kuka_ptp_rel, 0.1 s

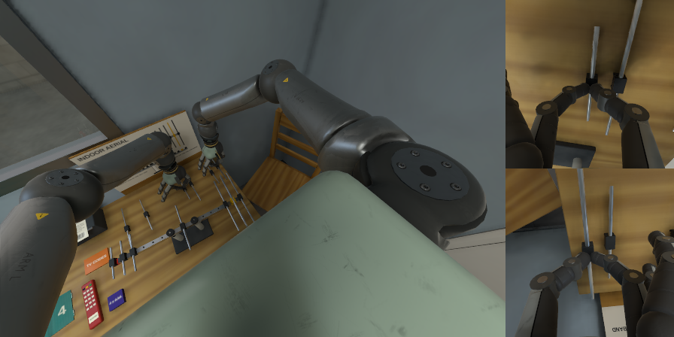R joints 85 22 -120 69 -56 9 51, 603 -177 64, 0 5 -100, 0 100 5, 0, tips 0 -8 144, 23 77 145, 0 8 147, -23 79 145. L joints 79 -9 -128 42 -59 16 -121, 603 13 34, -1 5 -100, -1 -100 -5, 0, tips 0 8 145, 23 -98 133, 0 -7 147, -23 -97 133. Torso joints 827. Base. Camera 113 -43 759, 43 -32 -84, -59 -81 0

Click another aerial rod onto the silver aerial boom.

R: PTP_REL {A1 1.32, A2 0.79, A3 0.66, A4 1.75, A5 -1.24, A6 -0.04, A7 0.53}
L: PTP_REL {A1 0.12, A2 0.17, A3 0.11, A4 0.32, A5 -0.03, A6 -0.13, A7 0.07}
L: SET_index({index_x 0.0, index_y 2.2, index_z 1.5})
L: SET_ring({ring_x 0.0, ring_y 2.2, ring_z 1.5})
